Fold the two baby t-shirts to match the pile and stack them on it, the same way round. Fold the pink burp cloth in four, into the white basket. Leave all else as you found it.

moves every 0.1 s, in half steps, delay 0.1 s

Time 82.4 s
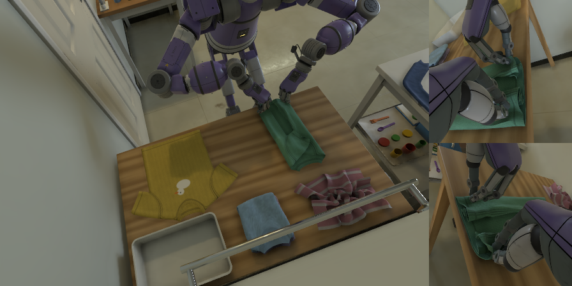C559 R525708415500600500589500455000t515543623i522555625m504554625r488551622e428663414 L553708424496600496571505570000t515456624i522447625m504448625r487448622e632660487

L501496498500490500500t500509500i500495500m500494500r500493500
L501496498500488500500t500506500r500496500
L501496498500488500500t500505500i499496500m500495500r500496500
L501496498500488500500t500504500i499496500r500497500
L501498498500486500500t500505500i500495500m500495500r500495500
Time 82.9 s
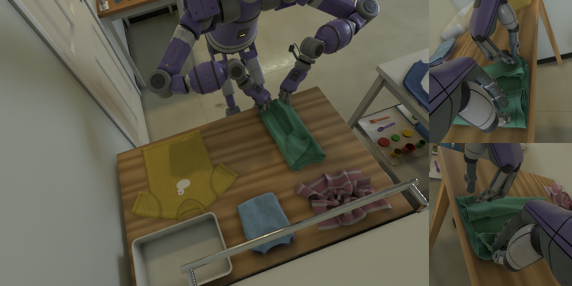C559 R525708415500600500589500455000t515543623i522555625m504554625r488551622e428663414 L553707424496600496564505576009t515465624i521441625m504441625r487441622e632661487

L501500498500486500500t500505500i500495500m500495500r500495500
L501500498500486500500t500505500i500495500m500495500r500495500
L501500498500486500500t500505500i500495500m500495500r500495500
L501502498500484500500t500505500i500495500m500495500r500495500
L501504498500484500500t500505500i500495500m500495500r500495500
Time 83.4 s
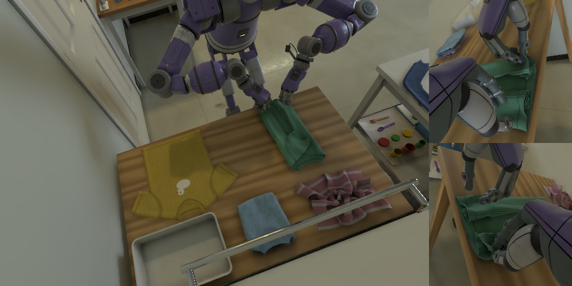C559 R525708415500600500589500455000t515543623i522555625m504554625r488551622e428663414 L553707423497600496553505585025t515473624i521433625m504433625r487433622e631663487

L501504498501488498500t500505500i500496500m500496500r500496500
L501504498499492498500t500509500i500492500m500492500r500492500
L500510500500494500500
L499514502
L500516500
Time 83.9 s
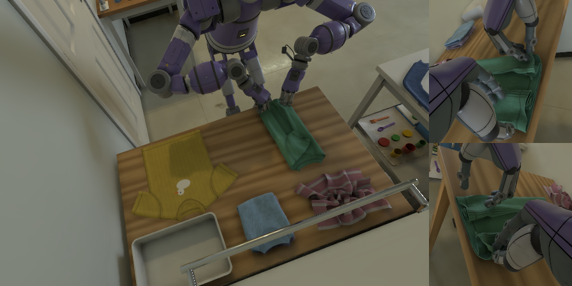C559 R525708415500600500589500455000t515543623i522555625m504554625r488551622e428663414 L553709423497600496545505589044t515483624i521424625m504424625r487423622e630666487

L500516500
L500512500
hold
hold
hold
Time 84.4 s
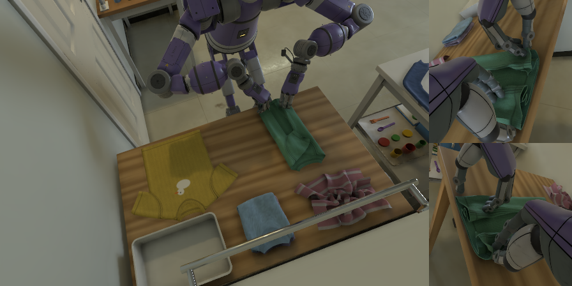C559 R525708415500600500589500455000t515543623i522555625m504554625r488551622e428663414 L553712423497600496545505589046t515484624i521423625m504423625r487422622e630667487

L500502500
L500506500
L500508500
L500508500
L500508500
Lt500499500r500501500
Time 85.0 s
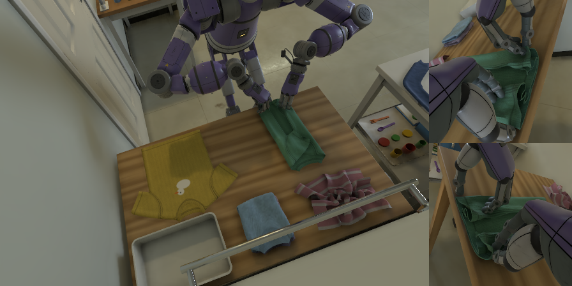C559 R525708415500600500589500455000t515543623i522555625m504554625r488551622e428663414 L553713423497600495545505589046t515484624i521423625m504423625r487422622e629667487

L502508501t501497500i500501500r500505500
Lt501491499i500504500m500502500
Lt500499500i500501500m500500501r500503500
Lt501487498i500507499m500504500r500502500
Lt502478495i499514498m500507499r500503500
